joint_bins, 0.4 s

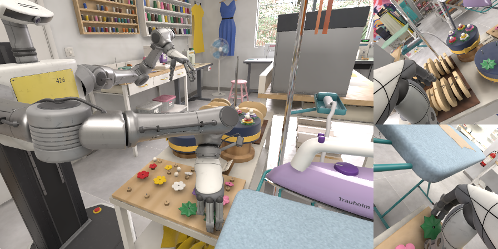R joints 85 21 -78 50 -121 102 -62, 732 -85 32, -1 0 -100, 26 -97 0, 47, tips 13 19 134, 26 82 135, 6 82 135, -11 44 68. L joints -10 78 50 114 -94 96 -168, 403 502 270, 0 0 -100, -100 0 0, 104, tips 9 10 133, 25 -112 135, 6 -113 135, -11 -113 131. Torso joints 580. Base. Camera 831 -468 452, -36 85 -38, 93 37 -5

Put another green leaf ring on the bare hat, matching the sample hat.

137 138 128 148 131 130 118 78 128 129 128 128 127 128 128 127 127 128 129 124 128 128 128 128 128 128 128 255 128 128 128 128 128 128 128 128 128 128 128 128 128 128 128 128
